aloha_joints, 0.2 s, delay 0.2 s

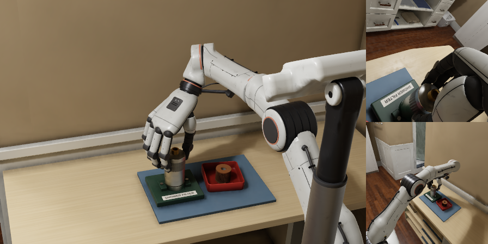R joints -14 43 55 -6 119 -151, 623 260 119, -2 -1 -100, -57 82 0, 53, tips 21 28 177, 30 103 178, 6 102 178, -18 101 172, -39 103 155. Torso joints 426. Base. Camera -756 547 1095, 84 -19 -52, -20 -98 3
[-0.244, 0.746, 0.963, -0.111, 2.085, -2.642, 0.39, 0.021, 0.028, 0.177, 0.030, 0.103, 0.178, 0.006, 0.102, 0.178, -0.018, 0.101, 0.172, -0.039, 0.103, 0.155, 0.426, 0.000, 0.000, 0.000]

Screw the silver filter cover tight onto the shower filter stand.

[-0.215, 0.455, 1.417, 0.279, 1.408, -1.954, 0.25, 0.024, 0.063, 0.168, 0.029, 0.086, 0.174, 0.006, 0.094, 0.176, -0.018, 0.100, 0.172, -0.039, 0.103, 0.155, 0.426, 0.000, 0.000, 0.000]
